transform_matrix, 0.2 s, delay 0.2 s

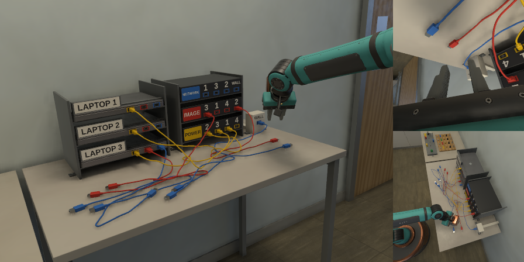R 690 41 132, 56 -27 -79, 43 90 0, 34. Camera -329 789 471, 88 -37 -30, -40 -92 -5
matrix: -0.708 0.434 0.557 0.690 0.342 0.901 -0.268 0.041 -0.618 0.001 -0.786 0.132; gripper: 0.034

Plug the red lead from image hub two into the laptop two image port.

matrix: -0.543 0.651 0.531 0.713 0.459 0.759 -0.461 0.042 -0.703 -0.007 -0.711 0.132; gripper: 0.039
